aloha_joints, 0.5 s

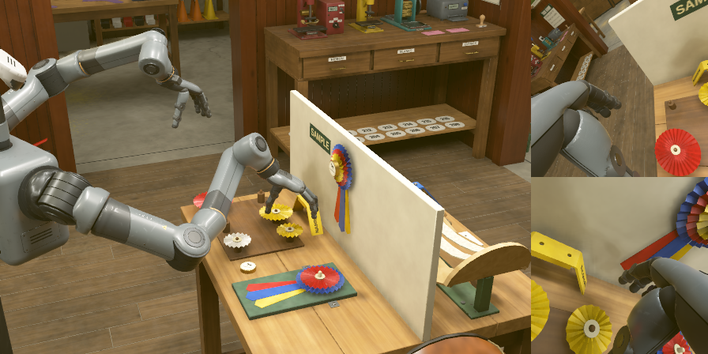R joints 38 46 -23 90 21 -96 69, 663 -381 103, 0 0 -100, 66 -75 0, 96, tips 17 -16 120, 29 109 122, 6 110 123, -18 110 119. L joints 103 38 -65 74 -108 88 -123, 604 -54 315, 0 0 -100, -100 0 0, 96, tips 17 13 122, 29 -106 123, 6 -107 125, -18 -107 121. Torso joints 628. Base. Camera -591 -1431 990, 67 61 -43, 67 -74 -2
[1.804, 0.658, -1.131, 1.285, -1.878, 1.530, -2.145, 1.00, 0.017, 0.013, 0.122, 0.029, -0.106, 0.123, 0.006, -0.107, 0.125, -0.018, -0.107, 0.121, 0.667, 0.800, -0.404, 1.568, 0.367, -1.682, 1.205, 1.00, 0.017, -0.016, 0.120, 0.029, 0.109, 0.122, 0.006, 0.110, 0.123, -0.018, 0.110, 0.119, 0.628, 0.000, 0.000, 0.000]

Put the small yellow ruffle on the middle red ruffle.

[1.804, 0.657, -1.131, 1.284, -1.878, 1.530, -2.145, 1.00, 0.017, 0.013, 0.122, 0.029, -0.106, 0.123, 0.006, -0.107, 0.125, -0.018, -0.107, 0.121, 0.669, 0.790, -0.447, 1.542, 0.362, -1.649, 1.241, 1.00, 0.016, -0.017, 0.120, 0.030, 0.108, 0.122, 0.006, 0.110, 0.123, -0.018, 0.109, 0.119, 0.627, 0.000, 0.000, 0.000]
